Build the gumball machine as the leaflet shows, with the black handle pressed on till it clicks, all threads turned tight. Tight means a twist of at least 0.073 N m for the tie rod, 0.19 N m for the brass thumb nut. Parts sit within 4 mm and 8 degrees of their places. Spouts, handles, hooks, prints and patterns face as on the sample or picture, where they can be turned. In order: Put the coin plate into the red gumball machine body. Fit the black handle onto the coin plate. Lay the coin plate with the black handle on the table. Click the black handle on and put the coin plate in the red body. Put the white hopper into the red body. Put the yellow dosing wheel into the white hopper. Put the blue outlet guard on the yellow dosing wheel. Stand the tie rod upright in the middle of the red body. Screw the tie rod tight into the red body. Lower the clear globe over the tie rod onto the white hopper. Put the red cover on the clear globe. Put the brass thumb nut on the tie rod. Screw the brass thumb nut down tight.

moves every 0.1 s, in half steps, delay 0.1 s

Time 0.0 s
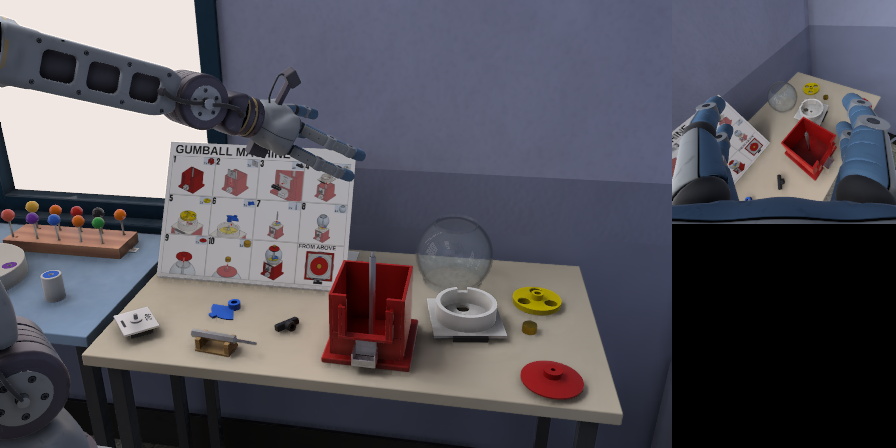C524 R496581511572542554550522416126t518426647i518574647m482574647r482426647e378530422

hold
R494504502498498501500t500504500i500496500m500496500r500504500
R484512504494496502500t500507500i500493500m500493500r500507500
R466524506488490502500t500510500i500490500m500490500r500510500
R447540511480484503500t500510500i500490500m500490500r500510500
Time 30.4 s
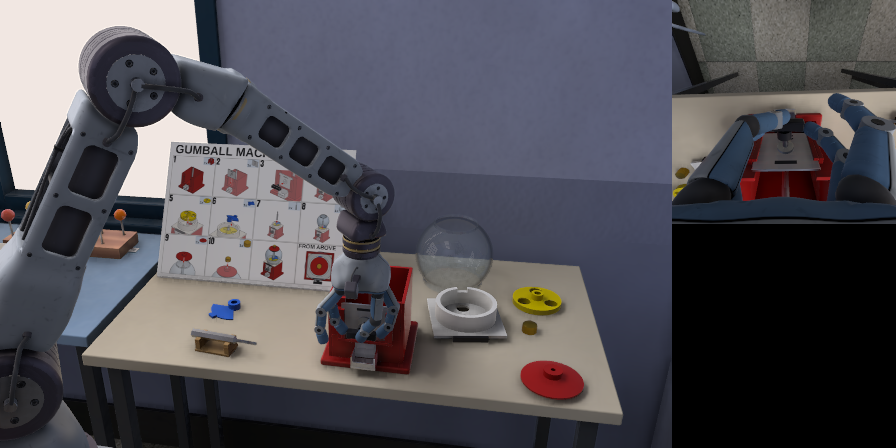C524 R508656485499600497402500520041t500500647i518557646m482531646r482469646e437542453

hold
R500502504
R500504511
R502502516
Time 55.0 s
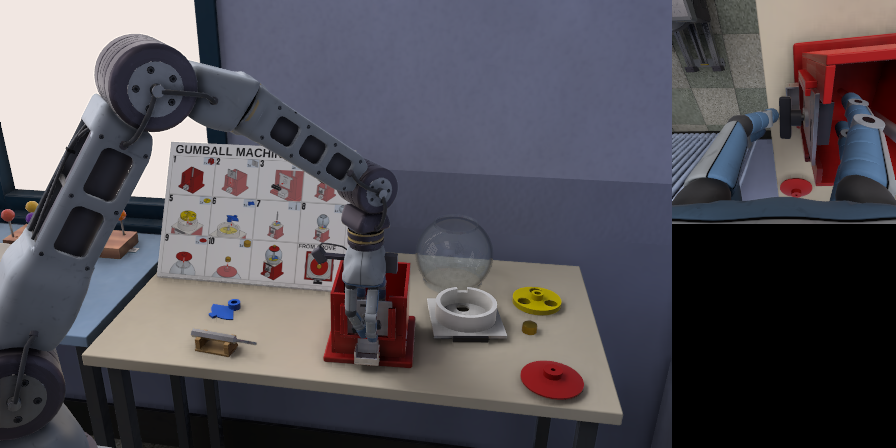C524 R511657495500600497520503598071t500486651i518574647m482574647r482469646e440545458

hold
R500502500
R501504502
R501502504
R500500506
R500498504
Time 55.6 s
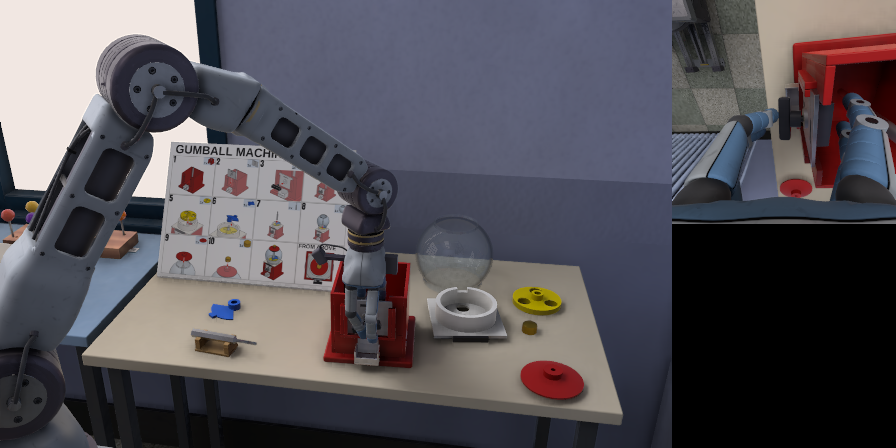C524 R511658496500600497520503598072t500486651i518574647m482574647r482469647e441545459

R500498504
R501496504
R501496504
Rt500501500
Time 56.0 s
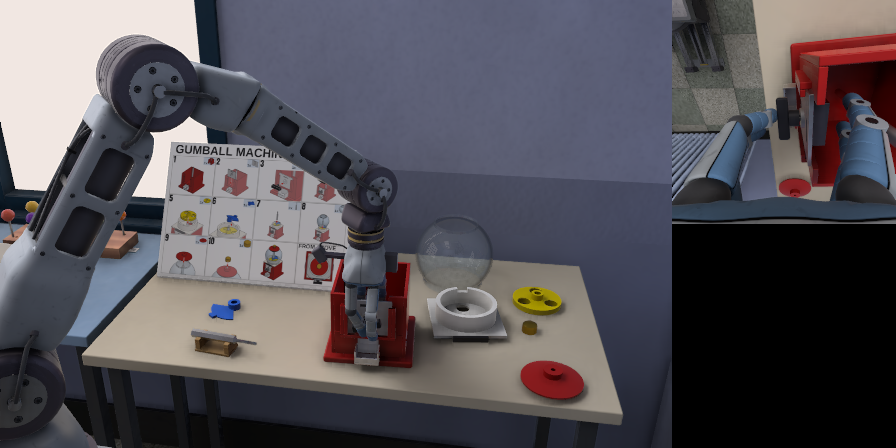C524 R511657497500600497520503598073t499485651i518574647m482574647r482469647e441545459

hold
hold
Ri500500499m500501499r500507501
Ri500499500m500499499
Ri500498500r500507501
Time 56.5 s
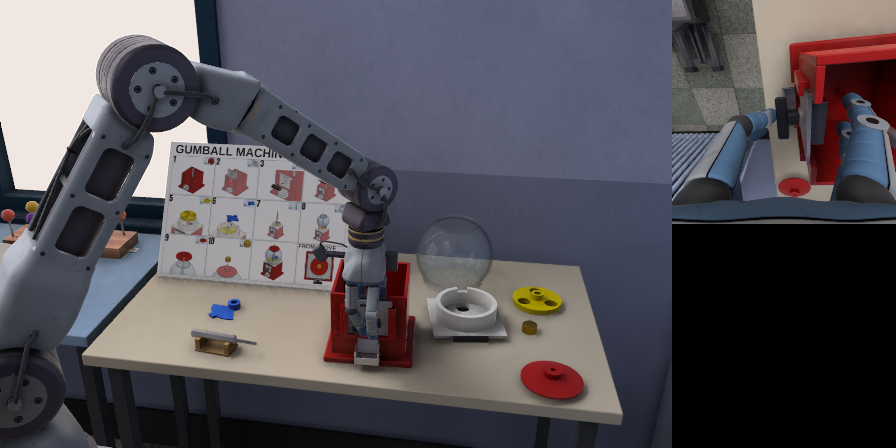C524 R511657497500600497520503598073t499484651i518573647m482574647r482471647e440545459

Ri500496501m500497500r500508500
Rm500495501r500509500
Ri500496500m500494501r500509499
Ri500497500m500494501r500508499
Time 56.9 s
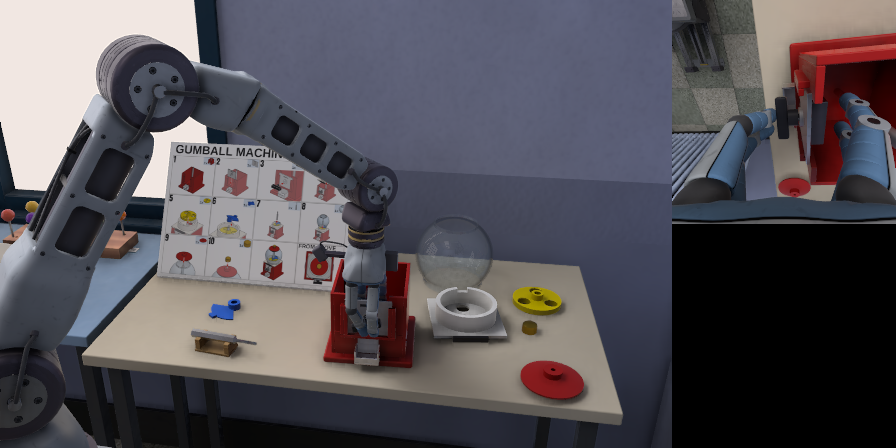C524 R511657497500600497520503598069t499484651i518569648m482569647r482482647e440545459

Ri500496500m500495501r500505499
Ri500495500m500495500
Ri500495500m500495500r500504499
Ri500495500m500496500r500505499
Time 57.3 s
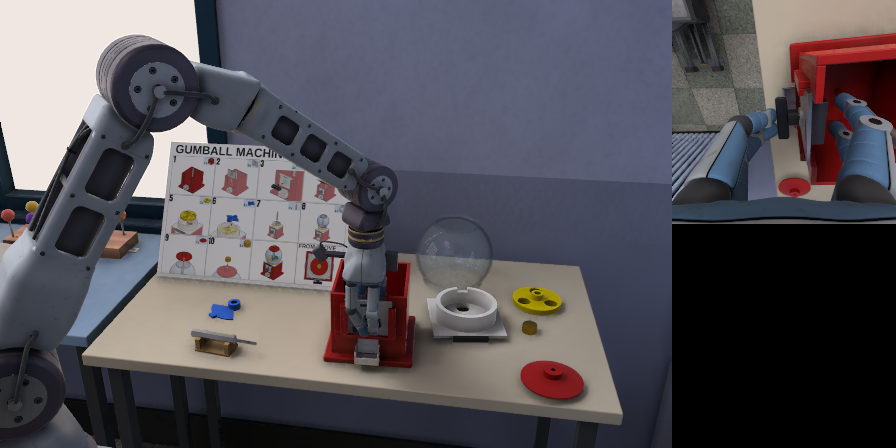C524 R511657497500600497520503598064t499484651i518564648m482563648r482485647e441545459

Ri500495500m500495500r500506499
R500500500501500502500i500495500m500495500r500507498
R503498501502500510500i500495500m500495500r500508498
R504498500503500520500i500495500m500495499r500508497
R506500500503500526500i500495499m500496499r500507497
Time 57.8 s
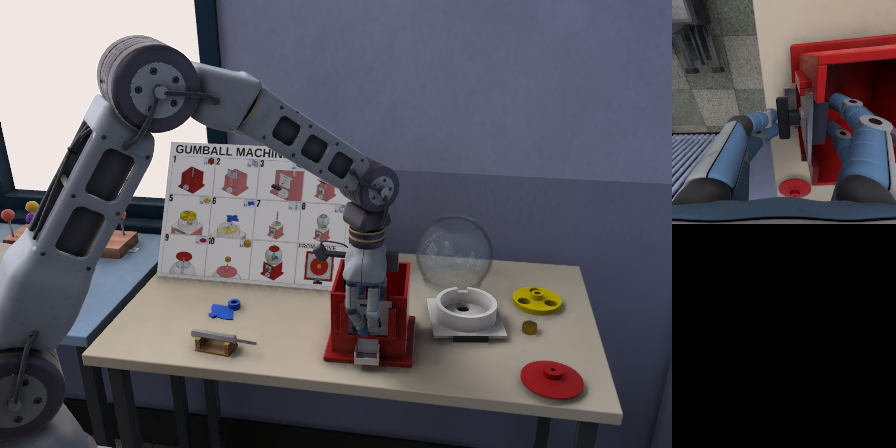C524 R511657497495600498520503598055t499485651i518557647m482556648r482488647e443547459

R504500500503500526500i500495499m500496499r500505497
R503502501502500516500m500494499r500503497
Ri500497500m500492500r500501498
R500500500501500502500i500496500m500489500r500499499
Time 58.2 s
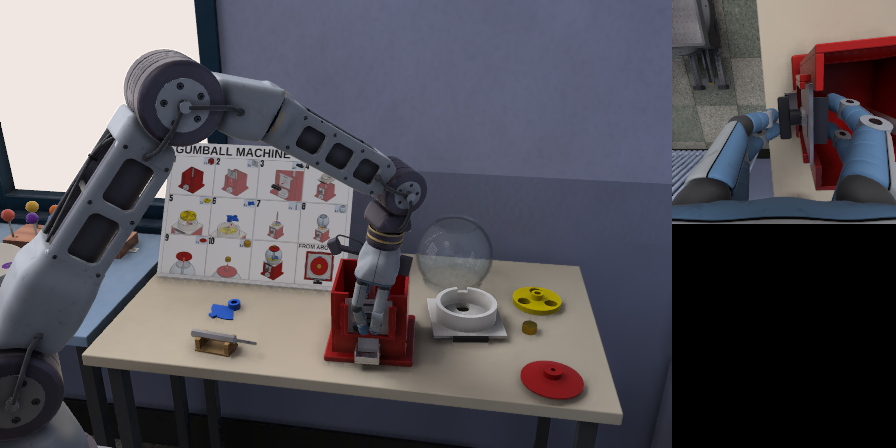C524 R511657497481598500520504598050t499486651i518552647m482554646r482489646e448550460

Ri500495500m500487501r500499501
Rm500487501r500500502
Rr500502502
R501502497501500504500i500498500m500489501
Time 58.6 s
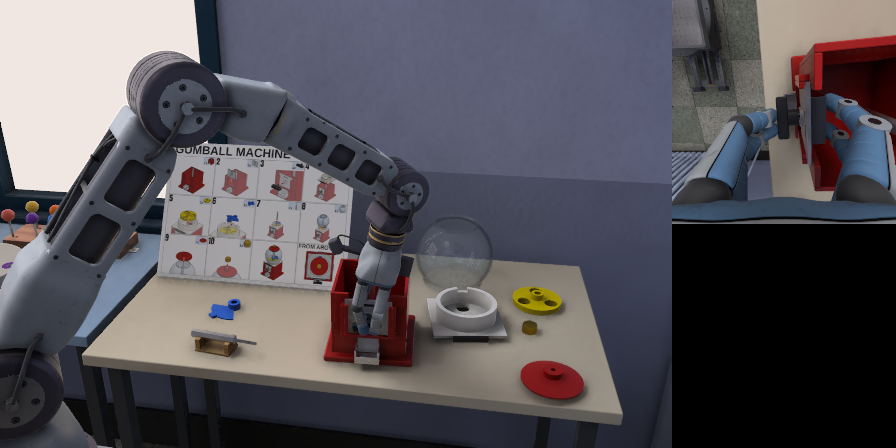C524 R511657497481598500520504598049t499484651i518549647m482551646r482485647e449551460

R501504497501500508500
R502504499502500510500
R502506499501500508500
R501506497500500506500
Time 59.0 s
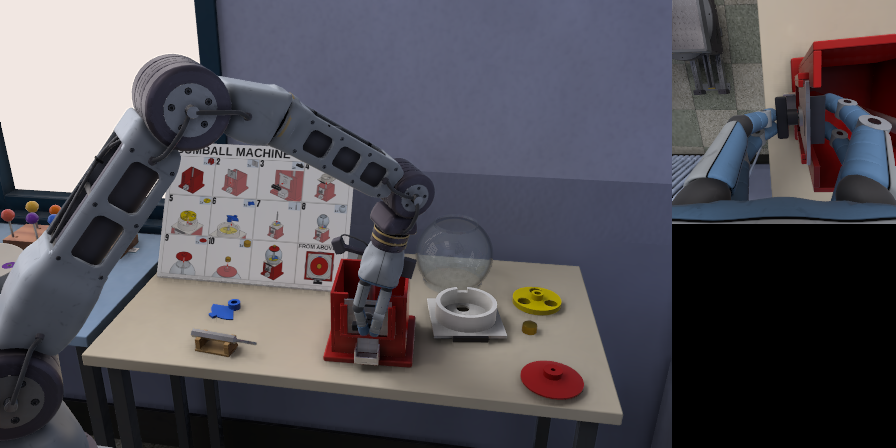C524 R511657497476597501519503598049t499484652i518549647m482550647r482485648e451552460

hold
hold
R499504498i500502500m500501500r500502498
R500504500i500503500r500503497
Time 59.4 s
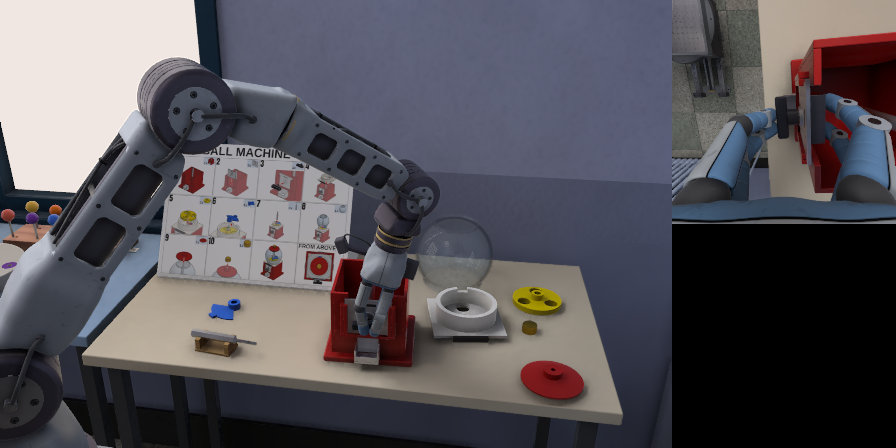C524 R512657497474597502519503598049t500484652i518550646m482550647r482485648e452553460

Ri500504500m500501500r500502497
Ri500502500m500499500r500503496
Ri500499500m500496500r500503497
Rm500493500r500503499
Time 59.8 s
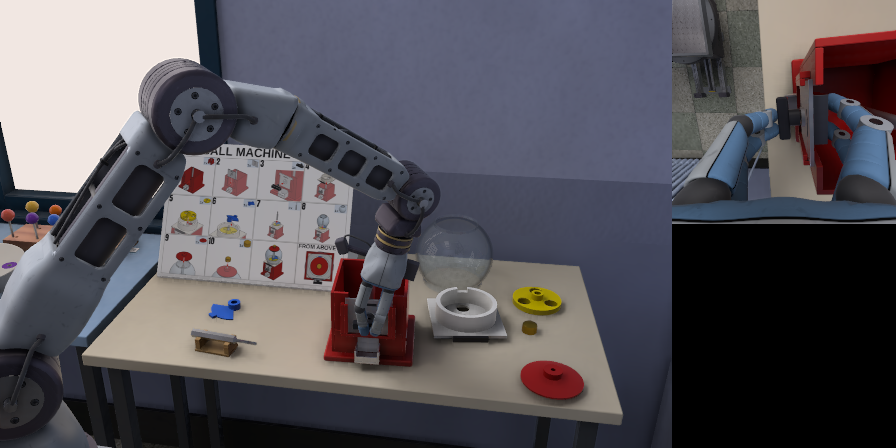C524 R512657497474597501519504598051t499485651i518553647m482554646r482487645e452553460

Ri500492500m500488500r500512498
Ri500482500m500481500r500517492
Ri500484501r500517491
Rt500501500i500481499
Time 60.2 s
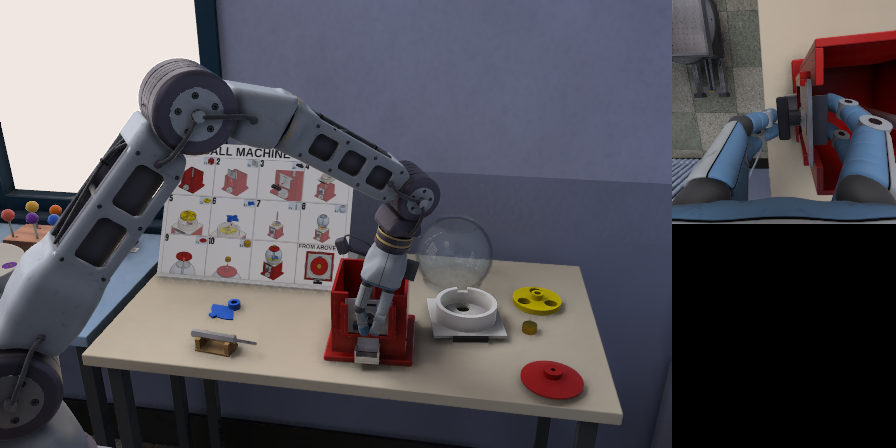C524 R512657497474597501519504598048t499485651i518549647m482552646r482488645e452553460

Rt500502500i500481499r500517491
Rm500484500
Rr500518490
Ri500483499
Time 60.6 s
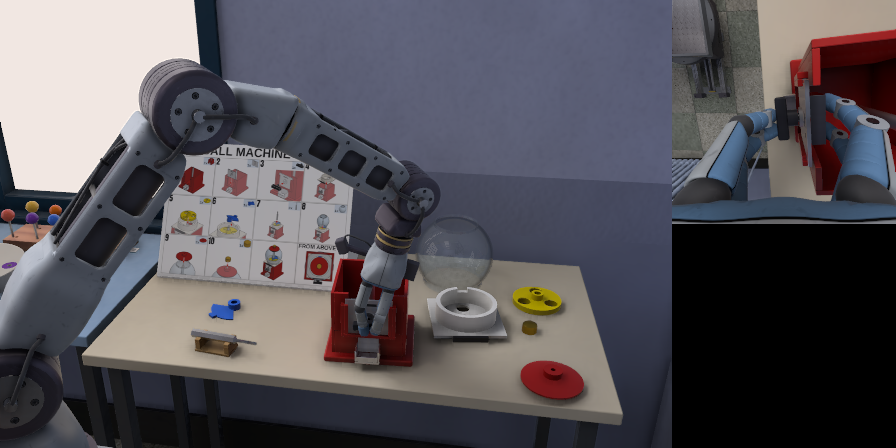C524 R512657497474597501520504598047t499484652i518547647m482550646r482487645e452553460

hold
hold
hold
R501502502
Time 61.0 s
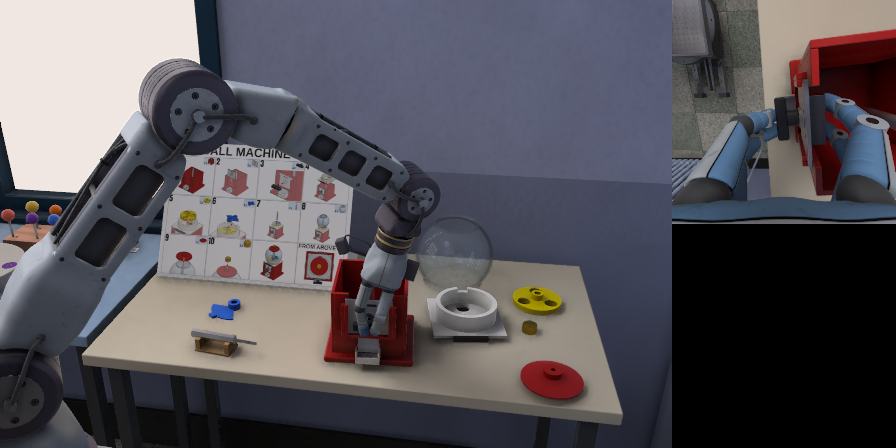C524 R512657497474597501520504598047t499484652i518547647m482550646r482487644e452553460

hold
R499504503
hold
R499504503
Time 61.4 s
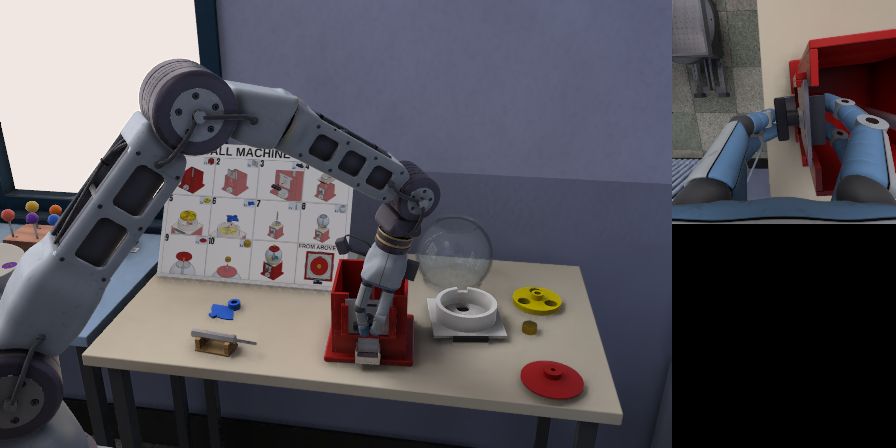C524 R512657497474597502519504598047t499484652i518547647m482550646r482487644e452553460

hold
R500506500
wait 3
R499502498
R499500498
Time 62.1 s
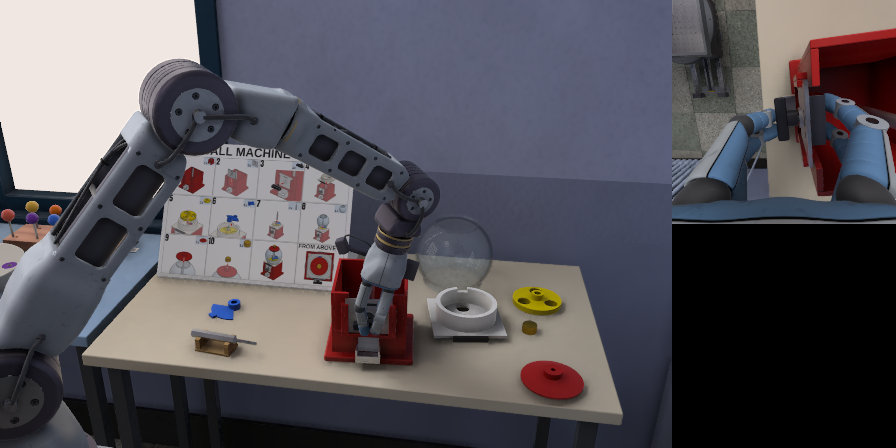C524 R512657498474597502519503598047t499484652i518547647m482550646r482487644e452553461

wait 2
Rt500501500i500511500m500510500r500494499
Rt500501500i500515499m500512499r500492498
Rt500501500i500519497m500515498r500492498
Rt500499500i500513498m500511499r500490499
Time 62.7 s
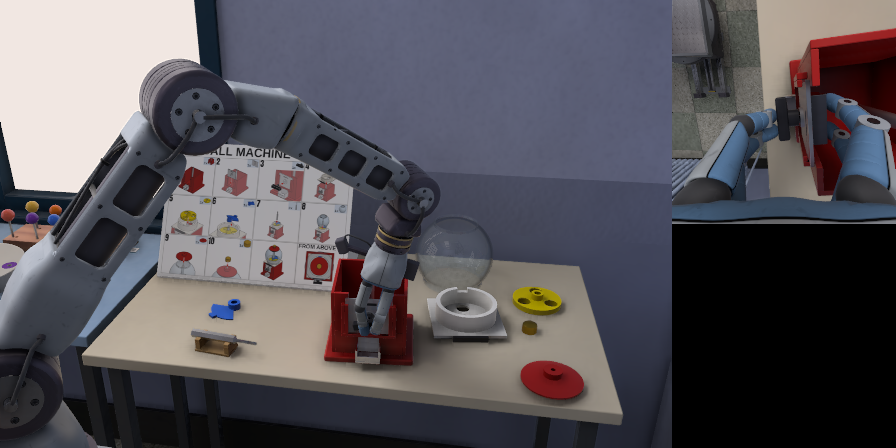C524 R512657497474597501519504598056t499485652i518557647m482559646r482483642e452553461

Rt500499500i500506500m500505500r500492501
Ri500500502m500500501r500495502
Rr500499503
Ri500498501m500498501r500501503
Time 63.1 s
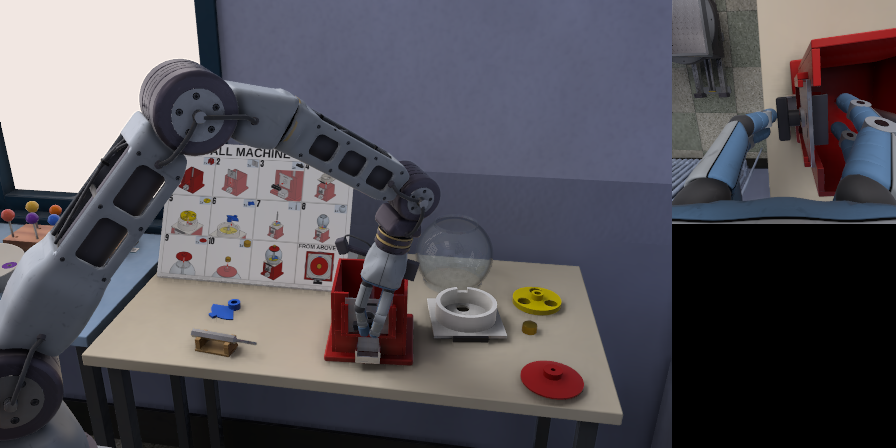C524 R512657497474597501519504598066t499484652i518566646m482566646r482474643e452553461

hold
Rr500501502
hold
hold
R499500498
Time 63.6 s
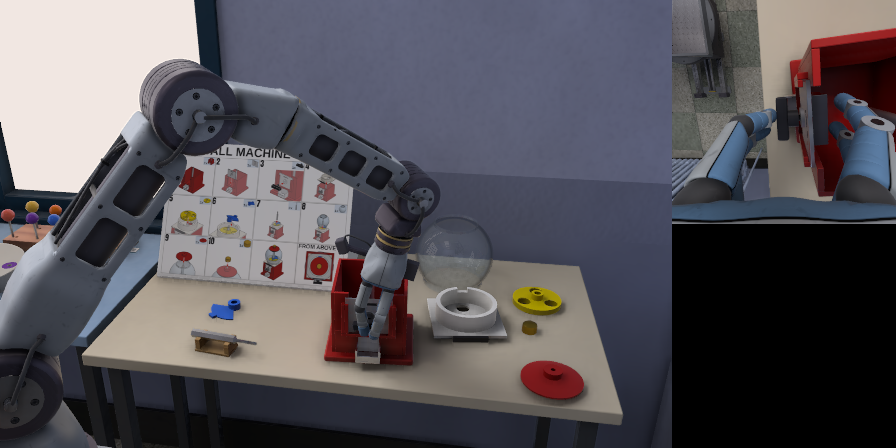C524 R512657498474597501519504598064t499484652i518564647m482564647r482475647e452553461

R498500494499500498500
R498498494499500492500
R497498499498500484500
R496498501497500475500
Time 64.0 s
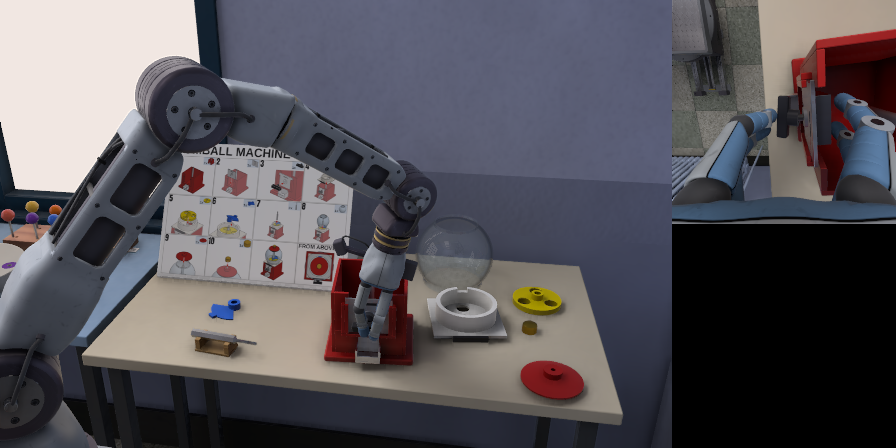C524 R511657497478597501520504598064t499484652i518564647m482564647r482475647e451552460

R494500502496500472500
R494498500496500472500
R494500500498500477500
R496500501500500487500
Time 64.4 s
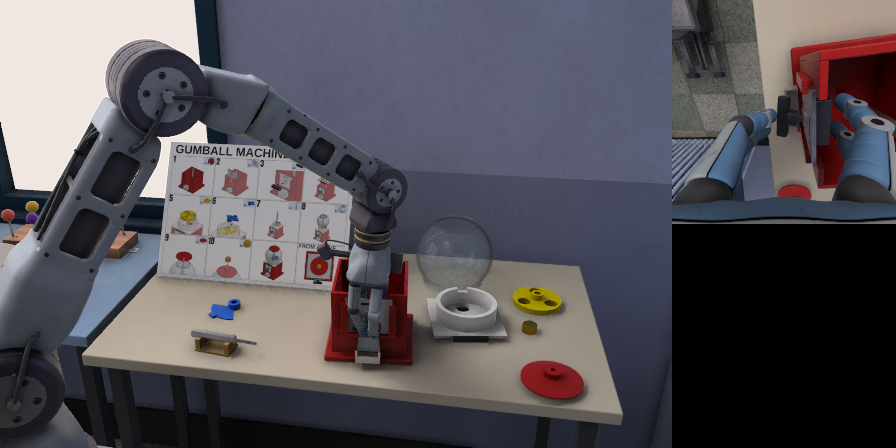C524 R511657497498600498520502598064t499484652i518564647m482564647r482475647e441546459

R500500500
hold
hold
hold
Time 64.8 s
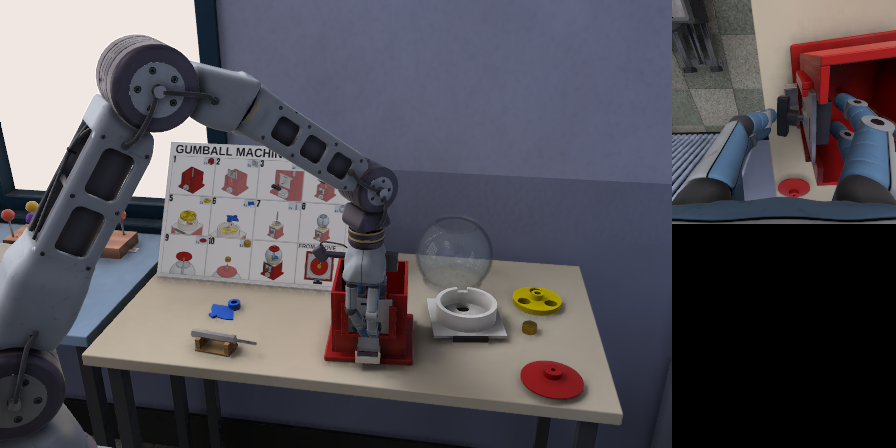C524 R511657497499600499520502598064t499484652i518564647m482564647r482475647e441545459

hold
R501500502
R501498502
R499498503
R499496503
R501496502
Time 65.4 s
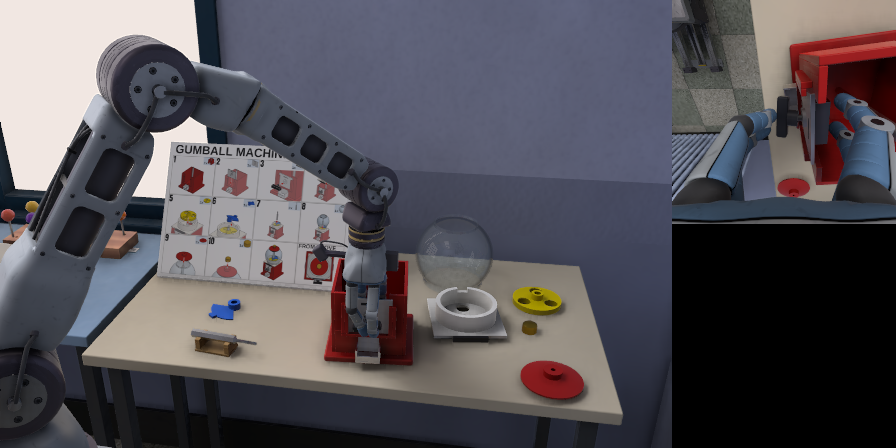C524 R511657497499600498520502598065t499484652i518564647m482564647r482475647e440545459

R501496502
R501496502
hold
hold
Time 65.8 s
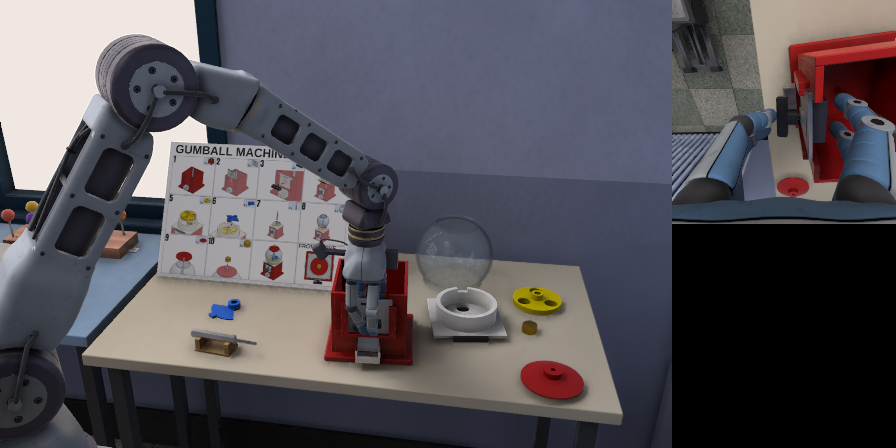C524 R511656498499600498520502598065t499484652i518564647m482564647r482475647e440545459

hold
R500498500
R501498502
R501502502
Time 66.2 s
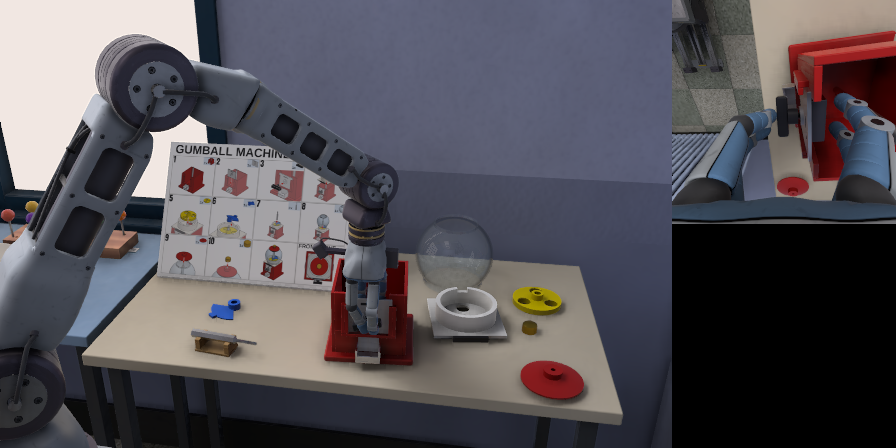C524 R511656498499600498520502598065t499484652i518564647m482564647r482475647e440545459

R501506502
R500510500
R502510499
hold
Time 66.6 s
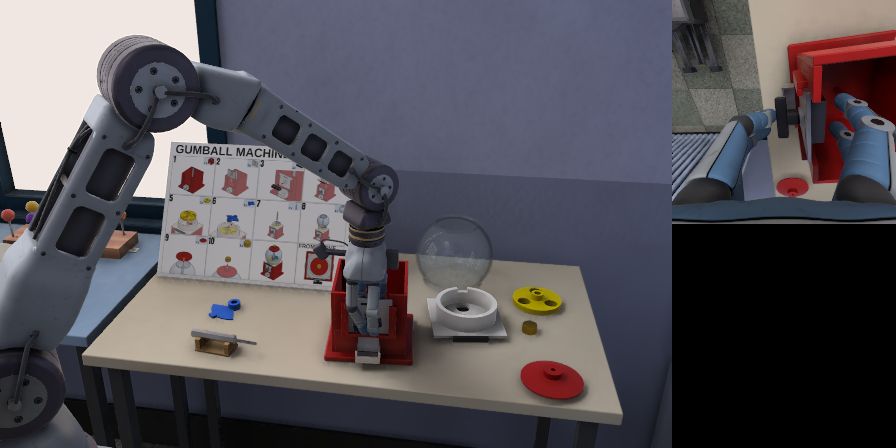C524 R511657498499600498520502598065t499483652i518564647m482564647r482475647e441546459

hold
R500498500
hold
hold
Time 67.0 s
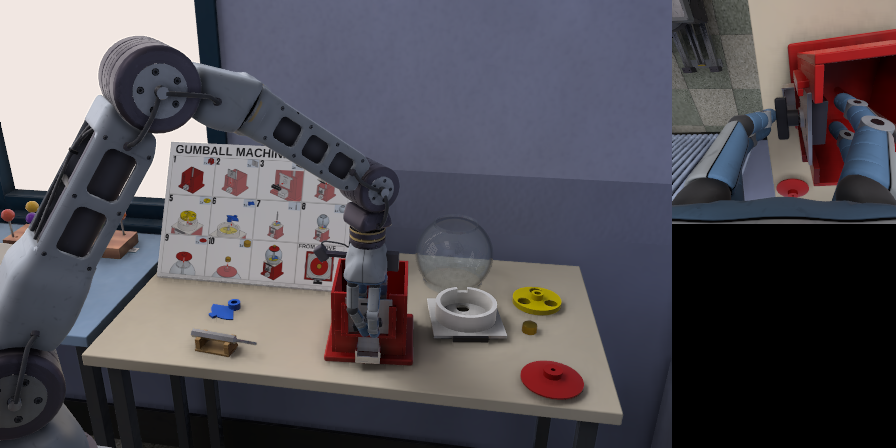C524 R511657498499600498520502598065t499484652i518564647m482564647r482475647e441546459

hold
R502498499
R502496499
hold
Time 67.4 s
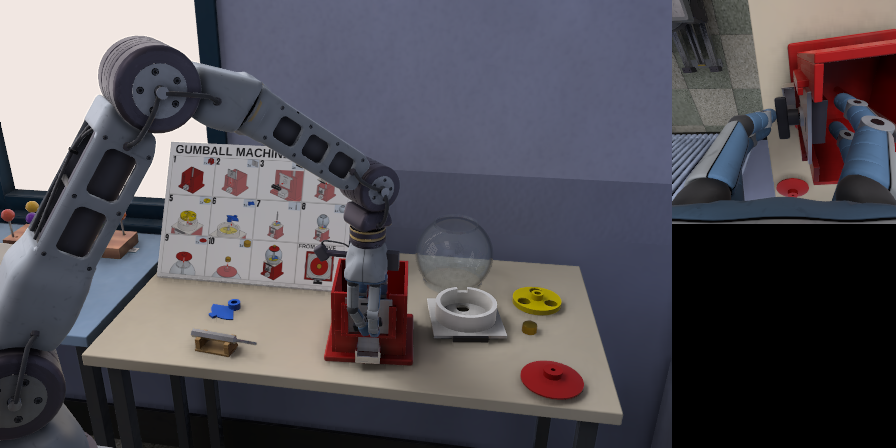C524 R512657498499600499520502598065t499484652i518564647m482564647r482475647e441546459

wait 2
Ri500488501m500488501r500510500
Ri500480503m500480503r500518494
Ri500480502m500480502r500518494
Ri500480501m500480501r500517493
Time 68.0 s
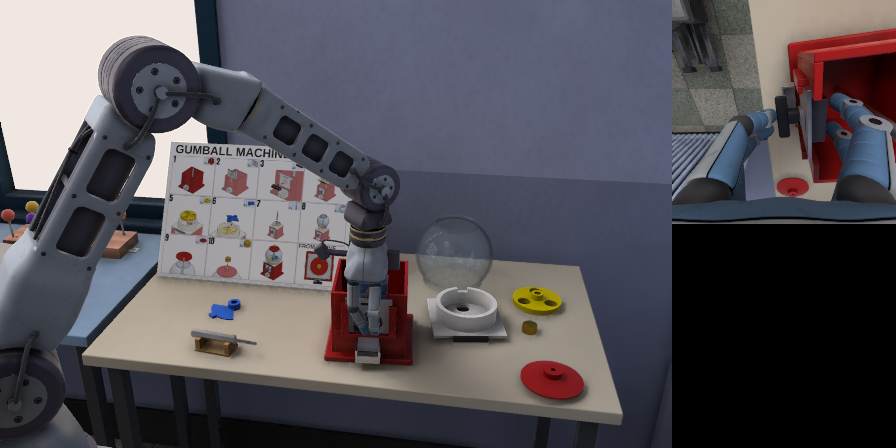C524 R512657498499600499520502598052t499484652i518551649m482552648r482486645e441546459

Ri500480499m500480500r500517492
Rt500501500i500480499
Ri500480499m500482500
Rt500503500m500484500
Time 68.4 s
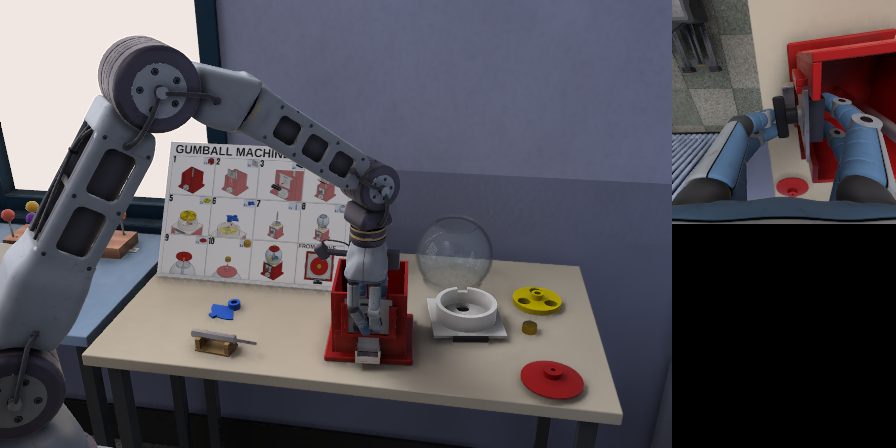C524 R512657498499600499520501598047t499483652i518546649m482549649r482486644e441546459

Rr500518491
hold
hold
R500494500
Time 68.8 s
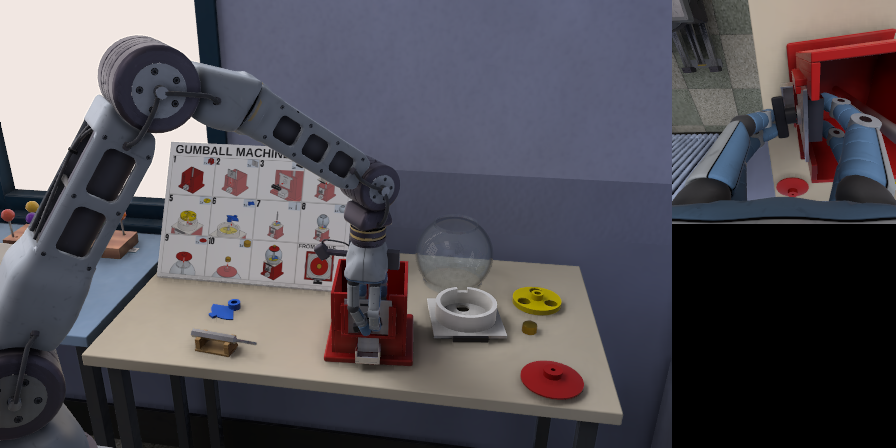C524 R512657498499600499520501598047t498482652i518545649m482549649r482486644e441546459

R500486500
R500474500
R500464500
R500456500
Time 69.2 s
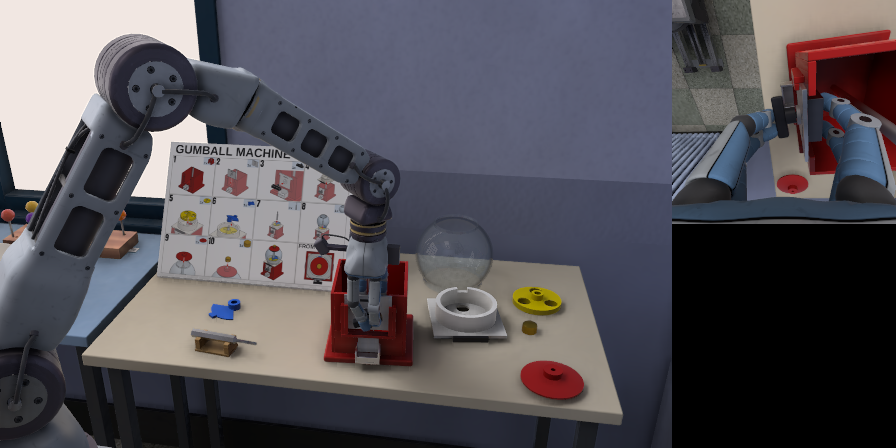C524 R511652498499600499520502598047t498482652i518545649m482549649r482486644e439544458

R500452500
R500452500
R500454500
R500460500
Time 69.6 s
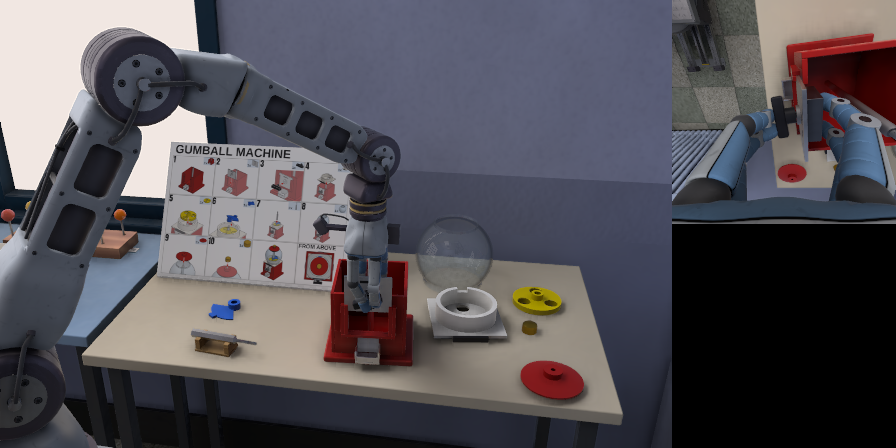C524 R511644498499600498520502598047t498482652i518545649m482548649r482486644e437543457

R500468500
R500482500
hold
hold
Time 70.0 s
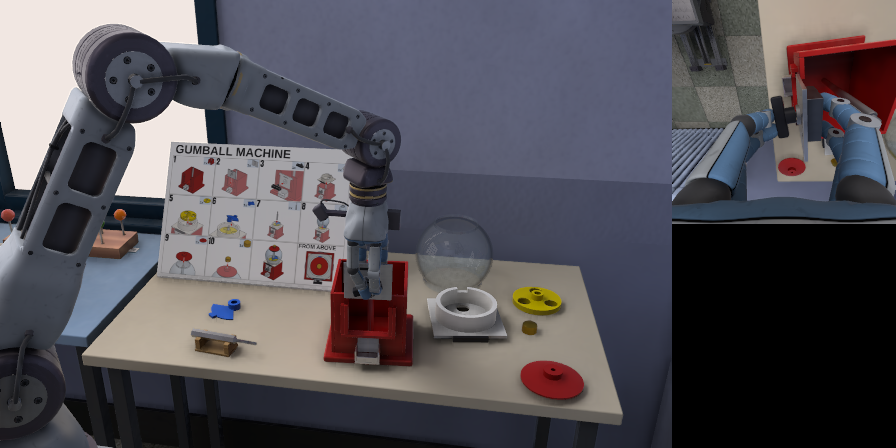C524 R511639498499600498520502598047t498482652i518545649m482548649r482486644e435542456

hold
R500490494
R494478489497498499500
R475470486490494497500
R455474489481488494500
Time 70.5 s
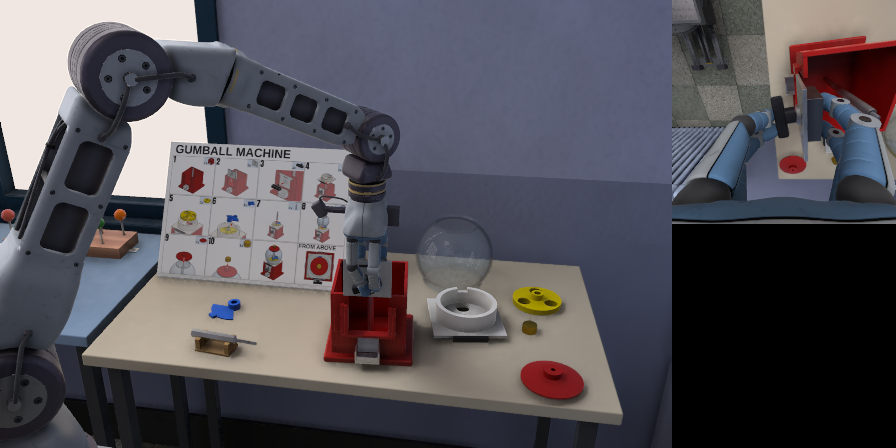C524 R511636496500600497519503598047t498482652i518545649m482548649r482486644e434541455

R442478500472478487500
R442488515468468482500
R446492527468462476500
R455494534471456473500
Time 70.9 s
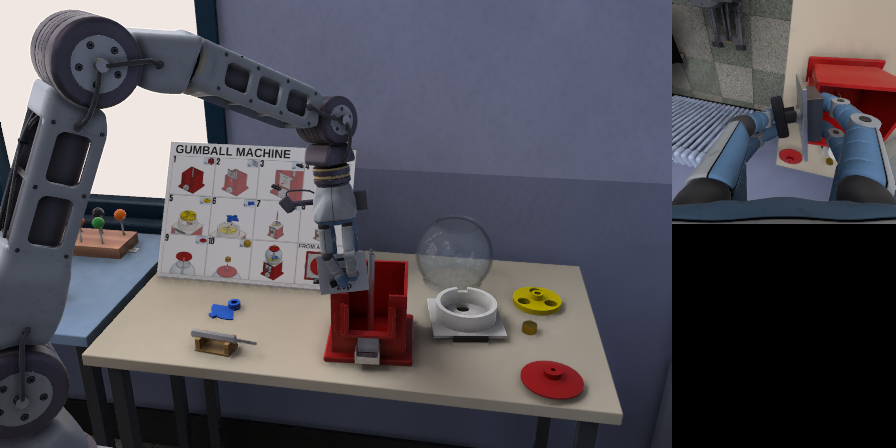C524 R499632497515596477501523597047t498482652i518545649m482548649r482486644e421536456

R460496541472452472500
R466500547475452473500
R468504552478450474500
R469508559478448476500
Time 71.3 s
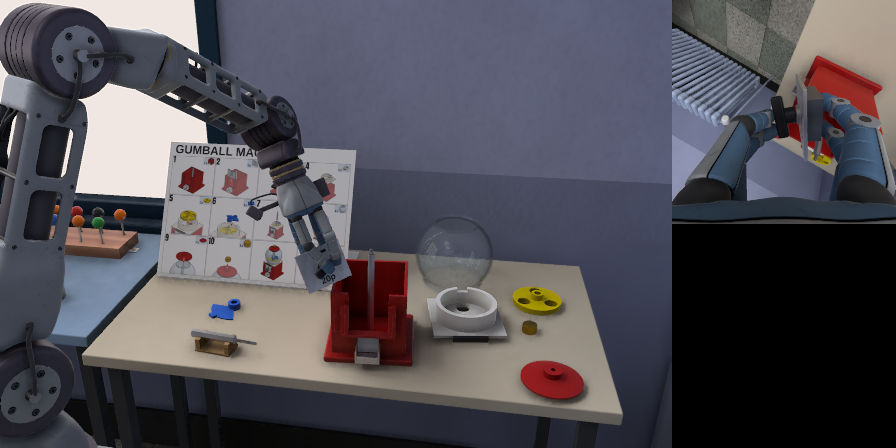C524 R492632506543585470476543587047t498482652i518545649m482548649r482486644e413535459

R468518563477446479500
R469528565478446481500
R468540568477446483500
R468552568474448486500
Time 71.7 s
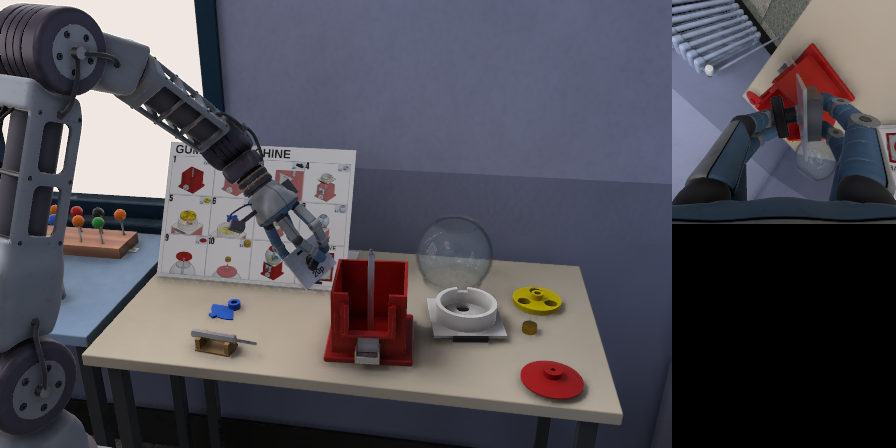C524 R487635518562574476456558568047t498482652i518545649m482548649r482486644e410535464

R472572562471452490500
R479586553467456493500
R485596540468464495500
R490592529473474497500
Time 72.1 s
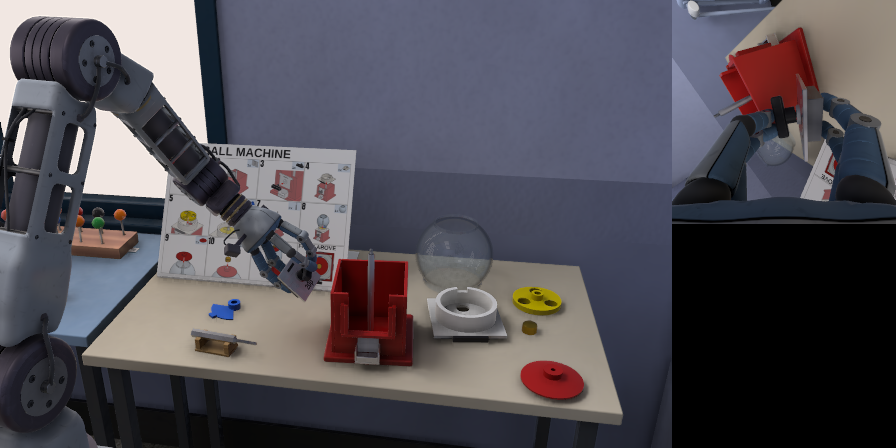C524 R482653531575564484443575533047t498482652i518545649m482548649r482486644e411543481

R494580517482484498500
R497566510489490500500
R499548503
R498532501
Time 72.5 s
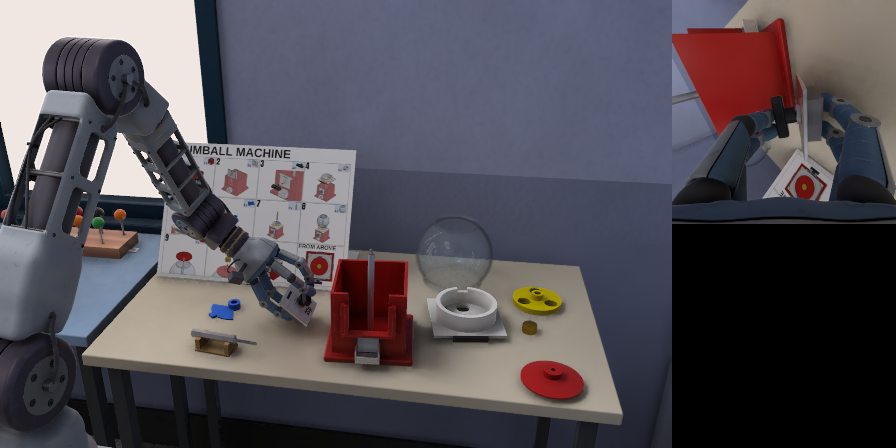C524 R481666533577562484441578521047t498482652i518545649m482548649r482486644e413550491

R499516498
hold
R500500500
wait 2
R500502500
